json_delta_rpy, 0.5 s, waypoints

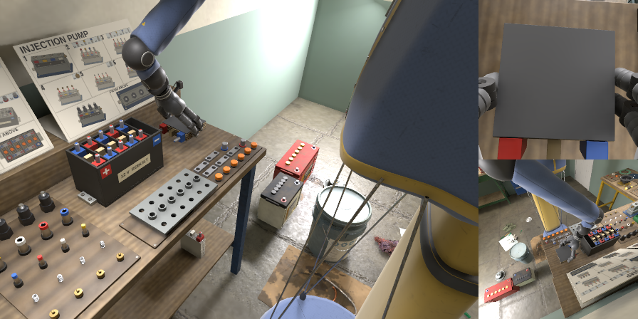R 747 -206 895, -8 -49 -87, -99 15 0, 113, tips 0 -70 177, 15 66 178, -15 66 178. Base. Camera 167 704 1565, 28 -74 -61, -91 -41 9

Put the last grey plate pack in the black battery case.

{"arm": {"position": {"x": 0.1, "y": -0.6, "z": 28.6}, "rotation": {"roll": 9.3, "pitch": -1.1, "yaw": 0.0}, "grip": 0.65, "thumb": {"thumb_x": 0.0, "thumb_y": 35.6, "thumb_z": -1.7}, "index": {"index_x": 0.0, "index_y": -32.8, "index_z": -1.9}, "middle": {"middle_x": 0.0, "middle_y": -29.5, "middle_z": -1.0}}, "base": {"forward": -0.1, "left": -0.1, "turn_left": 0.0}}
